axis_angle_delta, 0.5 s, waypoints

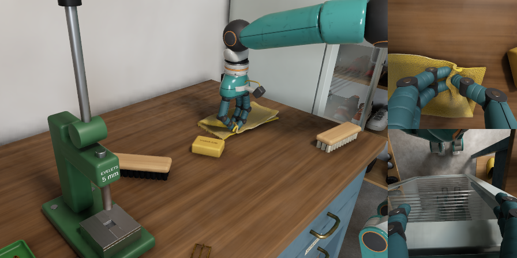R 302 39 1163, 0 0 -100, 0 100 0, 126, tips 0 -75 146, 12 74 147, -12 74 147. L 408 579 902, 1 -4 -100, 2 100 -4, 0, tips 0 6 141, 12 -10 144, -12 -9 144. Camera -63 1201 1293, 62 -63 -46, -70 -71 3

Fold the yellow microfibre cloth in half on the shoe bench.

right position: 0.0 0.0 0.0
left position: 0.3 1.3 1.0; rotation: -1.00 0.01 -0.03 15.4; thumb: 0.0 -2.1 -1.3; index: 0.0 1.8 -0.8; middle: 0.0 1.8 -0.8
